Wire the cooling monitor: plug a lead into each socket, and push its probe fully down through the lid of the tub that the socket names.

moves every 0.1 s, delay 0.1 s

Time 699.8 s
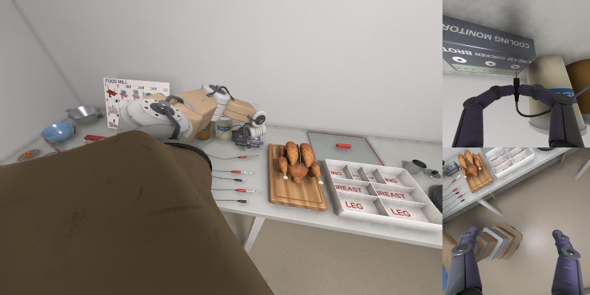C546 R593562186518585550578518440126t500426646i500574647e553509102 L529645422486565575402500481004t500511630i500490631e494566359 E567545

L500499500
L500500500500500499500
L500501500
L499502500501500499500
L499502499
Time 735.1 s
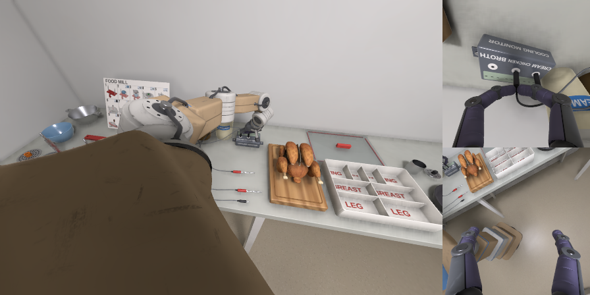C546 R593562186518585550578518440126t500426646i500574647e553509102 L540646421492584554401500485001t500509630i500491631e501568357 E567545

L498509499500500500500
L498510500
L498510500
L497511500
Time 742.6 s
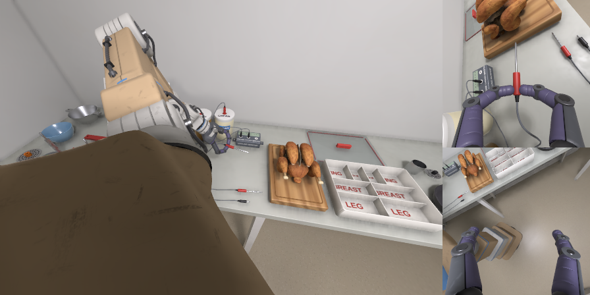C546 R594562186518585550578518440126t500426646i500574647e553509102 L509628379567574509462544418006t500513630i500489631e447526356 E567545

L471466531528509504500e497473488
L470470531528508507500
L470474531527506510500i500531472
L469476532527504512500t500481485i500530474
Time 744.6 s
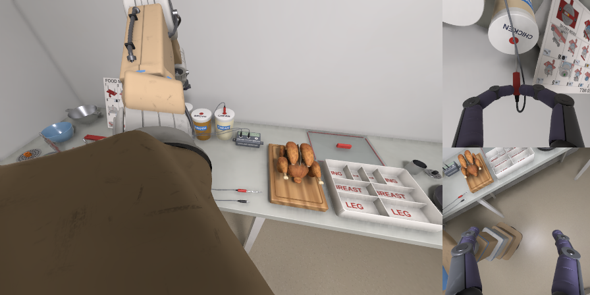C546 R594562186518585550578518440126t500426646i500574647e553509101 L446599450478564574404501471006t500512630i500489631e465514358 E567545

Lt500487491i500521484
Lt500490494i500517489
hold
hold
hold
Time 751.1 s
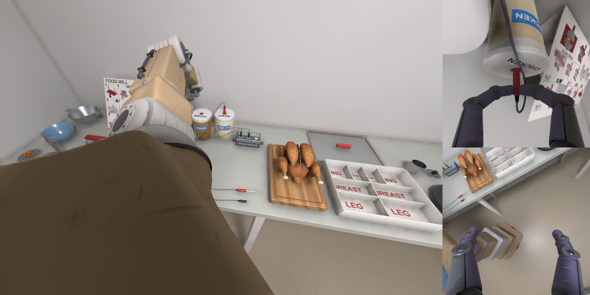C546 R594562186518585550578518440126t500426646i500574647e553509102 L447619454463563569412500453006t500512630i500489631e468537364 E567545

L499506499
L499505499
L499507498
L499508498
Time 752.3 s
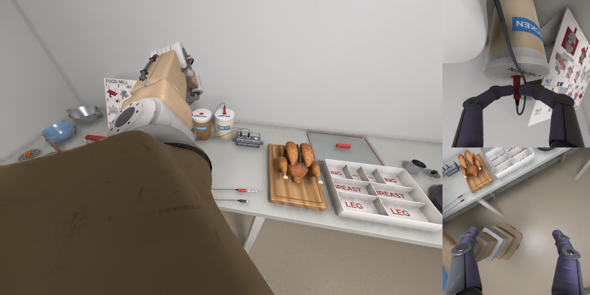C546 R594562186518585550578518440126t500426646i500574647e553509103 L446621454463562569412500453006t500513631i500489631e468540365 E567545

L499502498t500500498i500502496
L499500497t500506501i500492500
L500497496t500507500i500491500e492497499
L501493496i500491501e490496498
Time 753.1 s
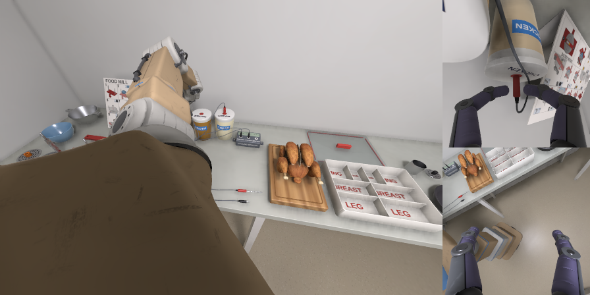C546 R594562186518585550578518440126t500426646i500574647e553509102 L447621452463563568412500453021t500519630i500481631e465538364 E567545

hold
hold
L499498498
hold
L499498498
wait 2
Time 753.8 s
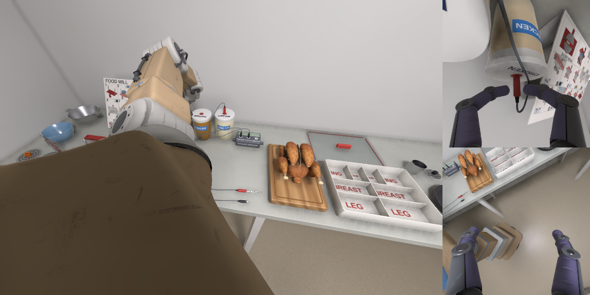C546 R594562186518585550578518440126t500426646i500574647e553509101 L447620452463563568412500453020t500519630i500482631e465538364 E567545

L505494488t500499500i500501500
L512491476501499499500
L518492465503498493500e499471496
L521496457506496486500e498470494
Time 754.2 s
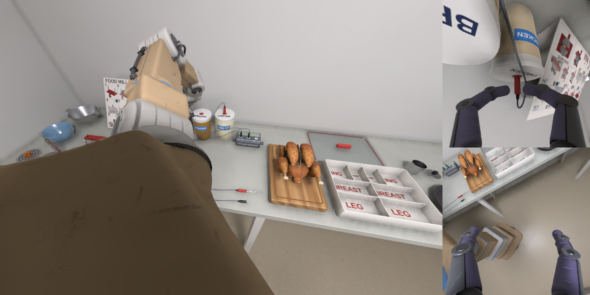C546 R594562186518585549578518440126t500426646i500574647e553509101 L451619446464563569412503452019t500518630i500482631e464533363 E567545

L522500453508494479500e494473492
L523503452508492473500e491478492
L523506452507492469500e489482492
L522507455505492468500e491489494
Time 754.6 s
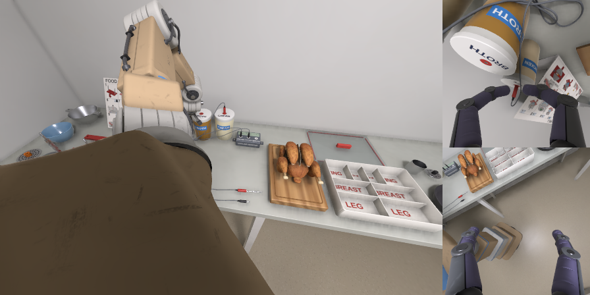C546 R594562186518585549578518440126t500426646i500574647e553509102 L461620427479564573424536446019t500518630i500483631e462521360 E567545

L522508456503492467500
L522509458500492467500
L522509458497493466500
L522509458495494466500
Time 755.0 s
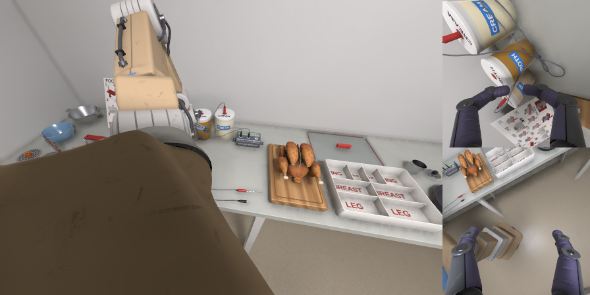C546 R594562186518585550578518440126t500426646i500574647e553509102 L471624408501567574456567440019t500518630i500483631e458518358 E567545

L522509459492494467500
L522510459490495468500
L523511459487496470500
L523511458485497473500
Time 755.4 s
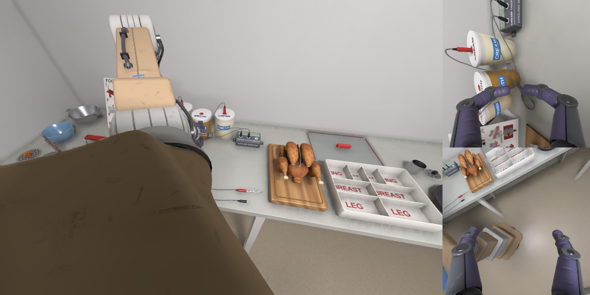C546 R594562186518585550578518440126t500426646i500574647e553509102 L481629390527570566495570428019t500518630i500483631e452525358 E567545

L524513456482499475500
L526515454480500478500
L527516452479502483500
L527517451480505487500
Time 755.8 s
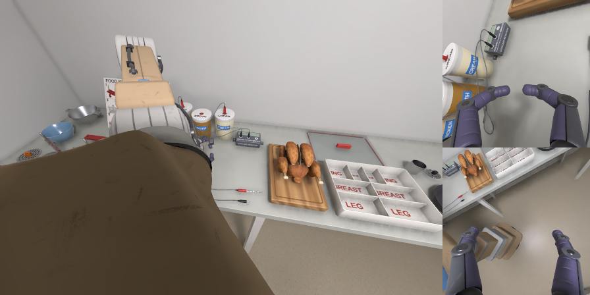C546 R594562186518585550578518440126t500426646i500574647e554509102 L493635371550572547518545412019t500518630i500483631e449535359 E567545

L528518450481508490500
L529519451483509494500
L531522450485511497500
L530523452488513499500
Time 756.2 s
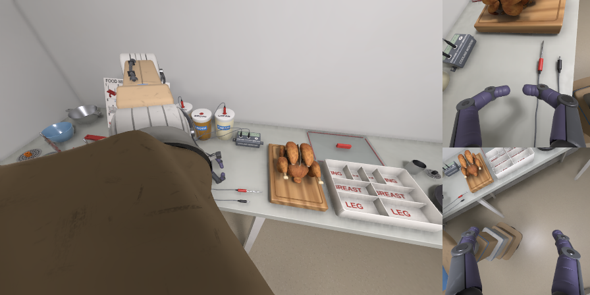C546 R594562186518585550578518440126t500426646i500574647e553509102 L508645346564575519510516402019t500518630i500483631e448547359 E567545

L528522457492513500500
L524521463496511501500
L519520473498508501500
L513516484499506501500
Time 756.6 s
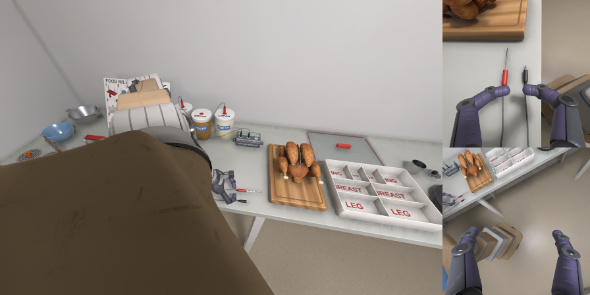C546 R594562186518585550578518440126t500426646i500574647e553509102 L518654331565576504496508400019t500518630i500483631e449557358 E567545

L506509492
hold
hold
hold
hold
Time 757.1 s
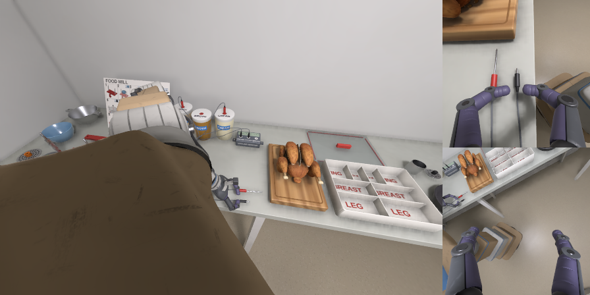C546 R594562186518585550578518440126t500426646i500574647e553509102 L521657329565576501492508401019t500518630i500483631e450563357 E567545

L500499500
L499500501
hold
hold
hold
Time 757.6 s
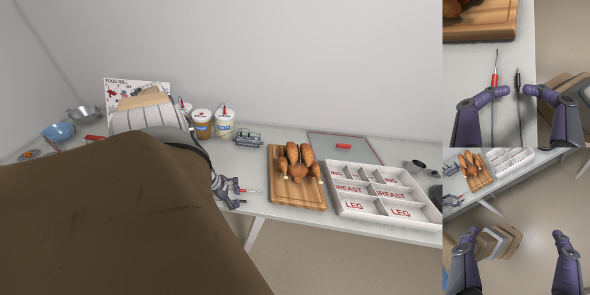C546 R594562186518585550578518440126t500426646i500574647e553509102 L520658329565576501492508401019t500518630i500483631e450563357 E567545

L505503498500501500500
L510508498
L510511498499501500500
L507510498
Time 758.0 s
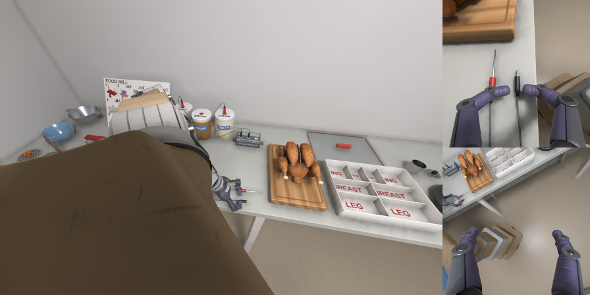C546 R594562186518585550578518440126t500426646i500574647e553509102 L523660329565576500491507401019t500518630i500483631e451565357 E567545

L503508498
L500506499
L499503500
hold
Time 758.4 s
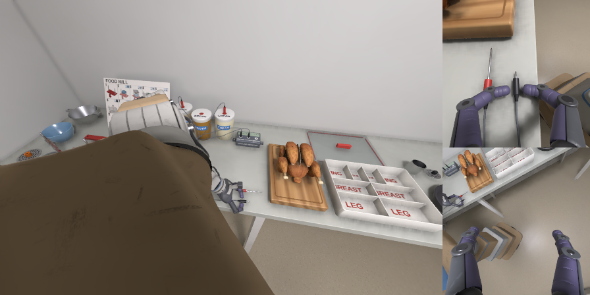C546 R594562186518585550578518440126t500426646i500574647e553509102 L525664328565576499491507401019t500518630i500483631e452569356 E567545

hold
Lt500495500i500505500
hold
Li500505500
Lt500497500i500505500
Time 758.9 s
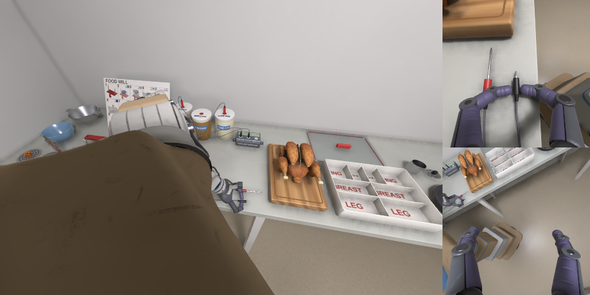C546 R594562186518585550578518440126t500426646i500574647e553509102 L525664328565576499491507401010t500514630i500487631e452569356 E567545

Lt500497500i500505500
Lt500496500i500505500
Lt500498498i500505497
L499499499t500491493i500516489
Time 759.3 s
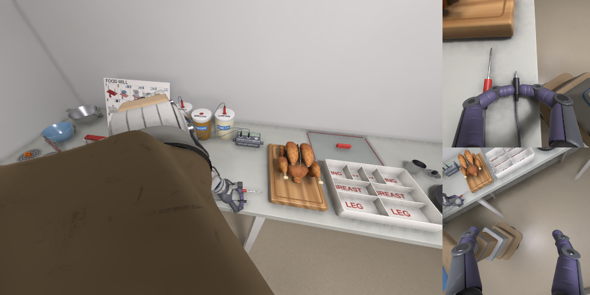C546 R594562186518585550578518440126t500426646i500574647e553509102 L525664328565576499491507401005t500511631i500490632e452569356 E567545

Lt500485488i500525480
Lt500482486i500527477
L499497500t500483488i500525481
L500488501501500500500t500487491i500521486
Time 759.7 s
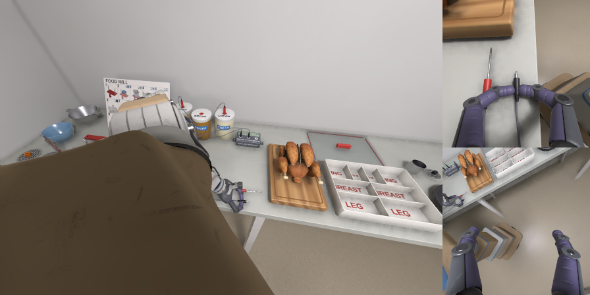C546 R594562186518585550578518440126t500426646i500574647e553509102 L525664328565576499491507401005t500511630i500490631e452569356 E567545

L501478503503500500500t500490493i500517489
L503469510510498500500
L506463519517497500500
L509465529522496503500t500488492i500518488
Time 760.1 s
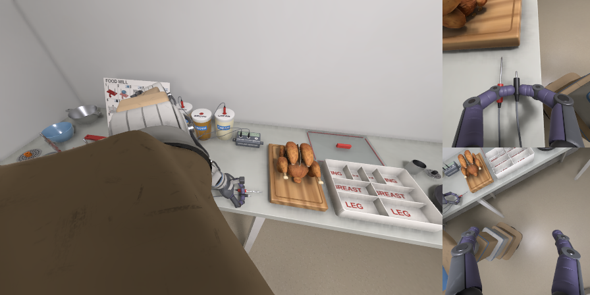C546 R594562186518585550578518440126t500426646i500574647e553509102 L526652333564576511493520402005t500512630i500490631e451563358 E567545

L512469538526496506500t500486491i500521485
L514476542528497510500t500484489i500524482
L515482543529498514500t500482487i500527479
L515488542527500519500t500481485i500529476
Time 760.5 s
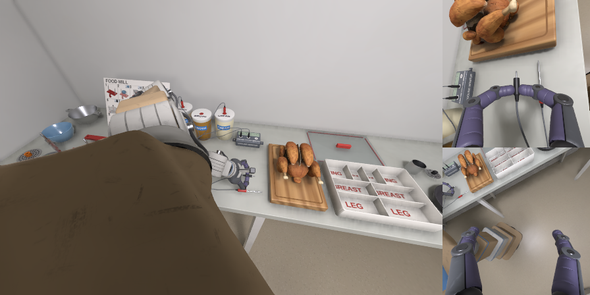C546 R594562186518585550578518440126t500426646i500574647e553509102 L531642349555574539492551415004t500511630i500490631e453564358 E567545

L514492539524501521500t500479483i500531472e517523496
L513492532519501518500e507532487
L507495523512501515500e498534482
L503497520508500513500e499527486
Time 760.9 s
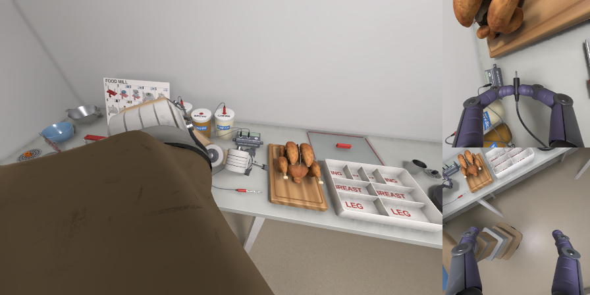C546 R594562186518585550578518440126t500426646i500574647e553509102 L536639365534571562471570435004t500511631i500490631e457578353 E567545

L504497518507501511500e507517491
L506498519508502513500e513515494
L510498528510504520500t500481485i500530475e520520492
L512498536510506527500t500482486i500527478e529521491
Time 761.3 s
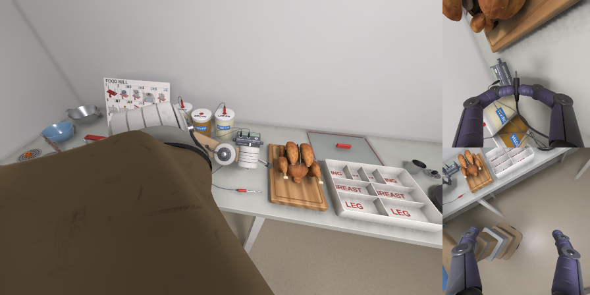C546 R594562186518585550578518440126t500426646i500574647e553509102 L539639375520569570454569445004t500511631i500490631e462586349 E567545

L513500540509509532500t500486489i500523483e535518491
L513501541507510532500t500483488i500526480
L513502542504512531500t500482486i500528477
L513503542502513531500t500480484i500530474
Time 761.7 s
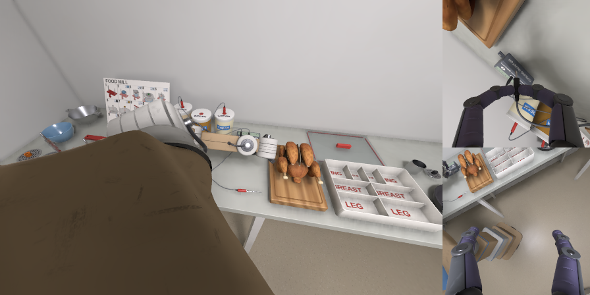C546 R594562186518585550578518440126t500426646i500574647e553509102 L544640393499566575420544460004t500511631i500490631e477591347 E567545

L513505544501514530500t500479483i500531472
L513506543500515526500
L511506538499513520500
L509506532499511515500
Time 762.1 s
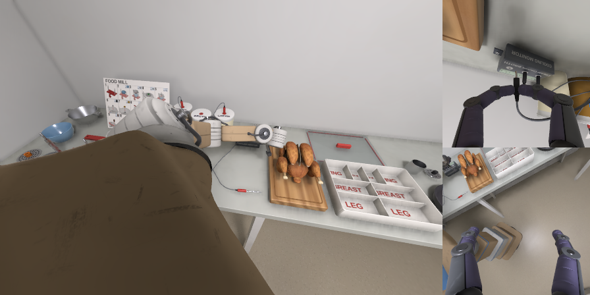C546 R594562186518585550578518440126t500426646i500574647e553509102 L548642409489563577404511476004t500511631i500490631e490588348 E567545

L506504524499507509500
L504502516500504504500
L501500507
L500499502t500480484i500530474
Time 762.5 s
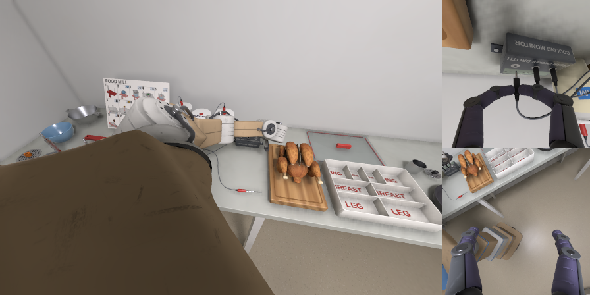C546 R593562186518585550578518440126t500426646i500574647e552510102 L551645418487563577401499485004t500511631i500490631e500583348 E567545

Lt500484488i500526480
Lt500487491i500521485
Lt500490493i500517489
hold
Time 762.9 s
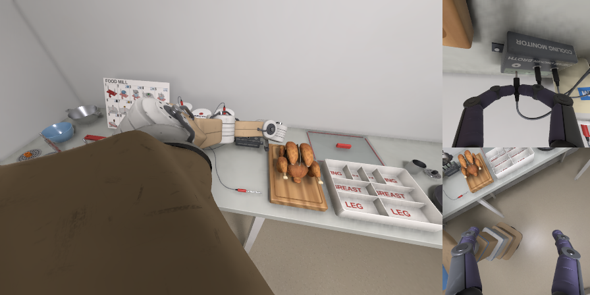C546 R593562186518585550578518440126t500426646i500574647e553510102 L551645419488563577401499485004t500511631i500490631e500583348 E567545

L498499499
L498501499
L498502500500500499500
L499503500
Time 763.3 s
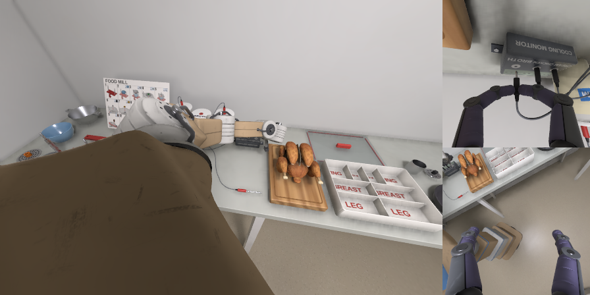C546 R593562186518585550578518440126t500426646i500574647e553510102 L551646419488563577401500485004t500511631i500490631e500583348 E567545

L499503500
L499502499
L498502499
L499502499
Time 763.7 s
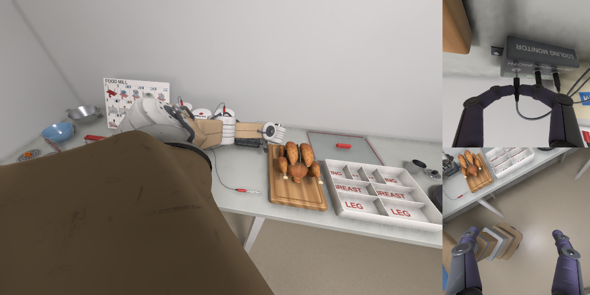C546 R593562186518585550578518440126t500426646i500574647e553510102 L551648419488563577401500485004t500511631i500490631e501583348 E567545

L499502499
L499502499
L498502500
L498502500t500488492i500519486
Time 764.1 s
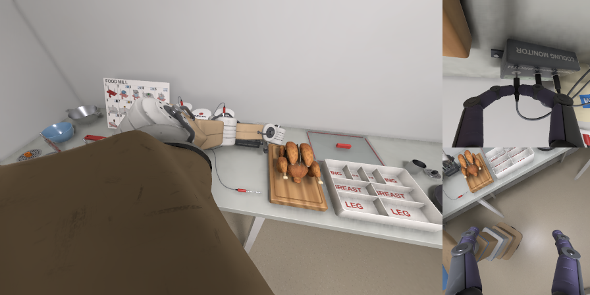C546 R593562186518585550578518440126t500426646i500574647e553510102 L551649419488563577401500485004t500511630i500490631e502584347 E567545

L498502499t500486490i500522483
L499503499t500484488i500525480
L498504500t500482486i500528477
L498503500t500480485i500530474
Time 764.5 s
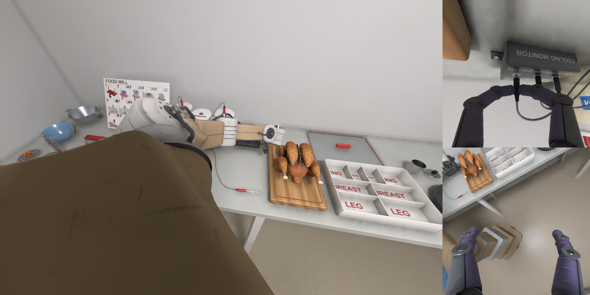C546 R594562186518585550578518440126t500426646i500574647e553509102 L551650419488563577401500485004t500511630i500490631e502584347 E567545

L498503499t500479483i500531472
L498503499500500500500
hold
hold
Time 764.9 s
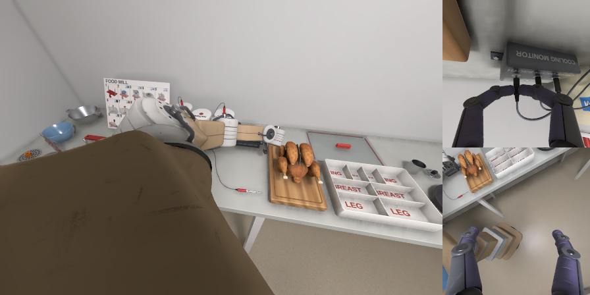C546 R594562186518585550578518440126t500426646i500574647e553509102 L551650419488562577401501485004t500511630i500490631e503584347 E567545

L499501500t500485490i500523483
L499500500t500496498i500507497
L498498500499500500500t500502500i500499500
L498497500497500499500t500504500i500496500
L498494500492500499500t500506500i500494500
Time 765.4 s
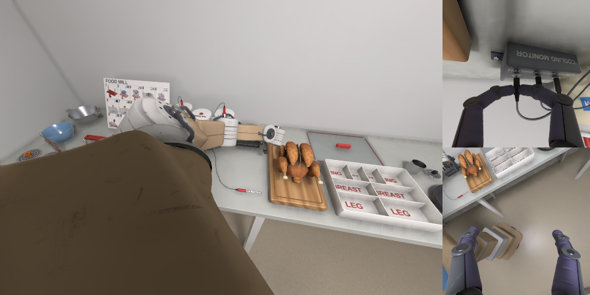C546 R594562186518585550578518440126t500426646i500574647e553509102 L551650419488563577401500485006t500513631i500490631e502584347 E567545

L499491500489500498500i500494500
L499490501487500498500t500501500i500497500
L498492501487501498500t500499499
L499493501487501498500
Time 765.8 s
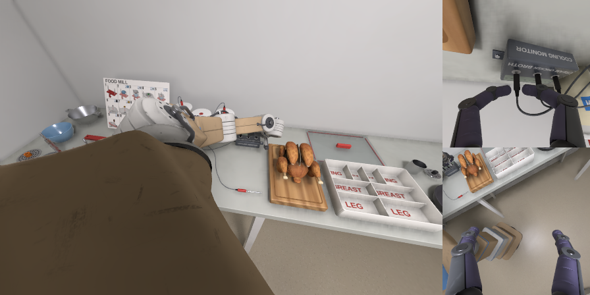C546 R593562186518585550578518440126t500426646i500574647e553510102 L551648419490574567401501485016t500517631i500484631e502582349 E567545

L499493501487500499500
L499496499492500499500
hold
L499498498500500500500
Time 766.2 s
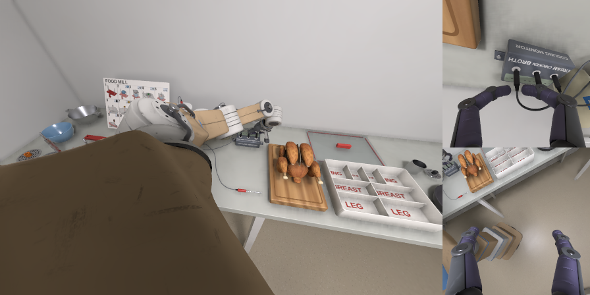C546 R593562186518585550578518440126t500426646i500574647e552510101 L551646419492584554401500485015t500516630i500484631e504578350 E567545

hold
L499498499t500495500i500506499
L498498499
L498498498
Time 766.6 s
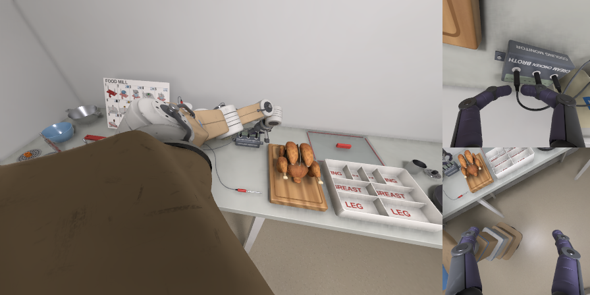C546 R593562186518585550578518440126t500426646i500574647e553510102 L551646419492584554401500485008t500512630i500488630e504578350 E567545

L498498498t500497500i500505500
Lt500497500i500505500
Lt500497500
Lt500501500i500501500
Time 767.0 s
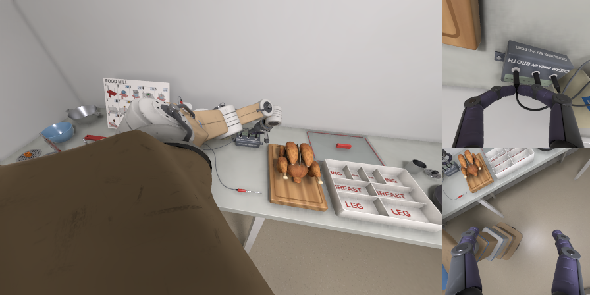C546 R593562186518585550578518440126t500426646i500574647e553510102 L551646419492584554401500485001t500510630i500492631e504578350 E567545

L498499499t500493495i500512492
L498500499t500485489i500523482
L498502499t500480484i500529473
L498503499
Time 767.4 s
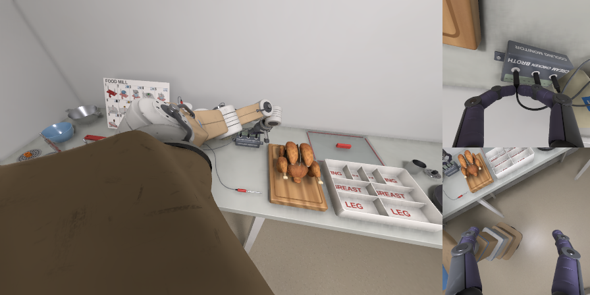C546 R593562186518585550578518440126t500426646i500574647e553510102 L551646419492584554401500485001t500510630i500492631e504578350 E567545

L498506499t500479484i500531473
L498510500
L497512500499500501500
L496513500
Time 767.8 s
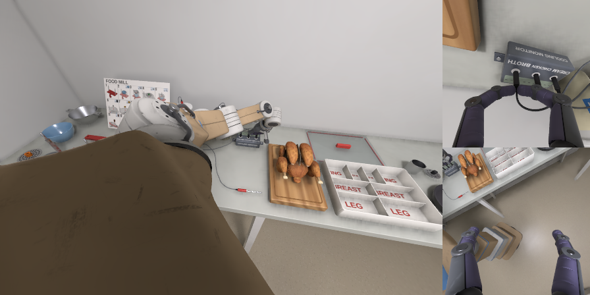C546 R594562186518585550578518440126t500426646i500574647e553509103 L551648420492584554401500485001t500509629i500492630e506578350 E567545

L496512500
hold
L496509500
L497505500
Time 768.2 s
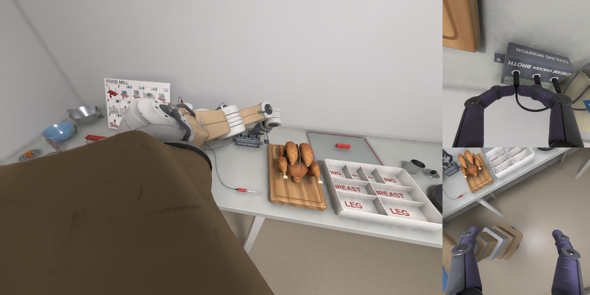C546 R594562187518585550578518440126t500426646i500574647e553509104 L551648420492584554401500485001t500509629i500491630e507578351 E567545

L498502500
L498500500
L498499499
hold
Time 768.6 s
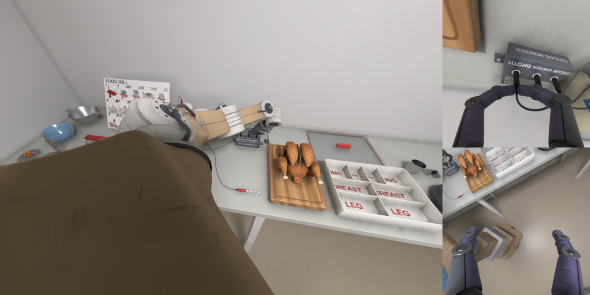C546 R594562186518585550578518440126t500426646i500574647e553509102 L551647419492584554401500485001t500509630i500492631e506578350 E567545

hold
Lt500484488i500525480
Lt500494496i500510494
Lt500501500i500499500
Lt500503500i500497500
Lt500506500i500494500
Lt500511500i500488500
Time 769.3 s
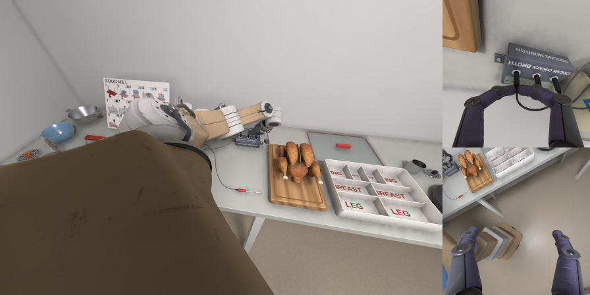C546 R593562186518585550578518440126t500426646i500574647e553510102 L551647419492584554401500485004t500511630i500491631e505578349 E567545

Lt500507500i500491500
hold
Li500499500
hold
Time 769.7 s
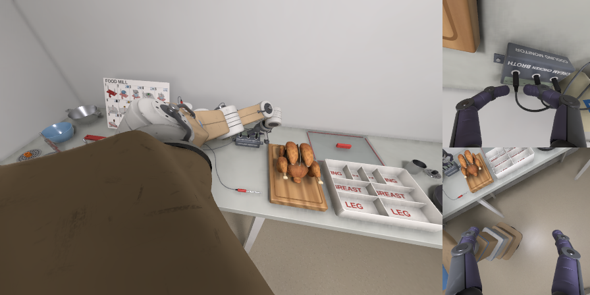C546 R593562186518585550578518440126t500426646i500574647e553510102 L551648419491584554401499485021t500519630i500481631e505578349 E567545

L499498498
L498492490
L495485479
L489484465500499499500e474525494
L483486455500497498500
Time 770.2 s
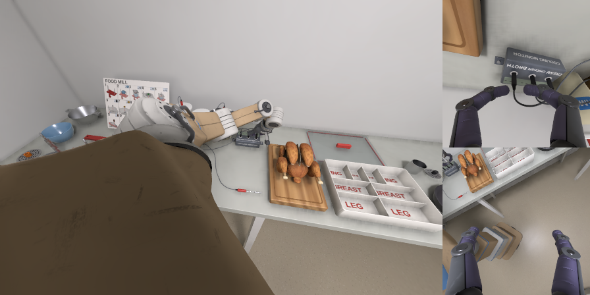C546 R593562186518585550578518440126t500426646i500574647e552510101 L550644413492584554401500485021t500519630i500481631e501581350 E567545

L479490453502488491500
L479495457504479483500
L479499461503474477500
L479500463502474474500
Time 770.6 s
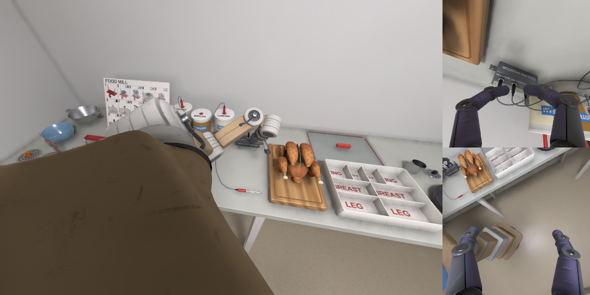C546 R593562186518585550578518440126t500426646i500574647e553509102 L541641392497583556410523462021t500519630i500481631e486601336 E567545

L480502465501476472500
L481503466499479471500
L481504467496482469500
L481504468492485469500
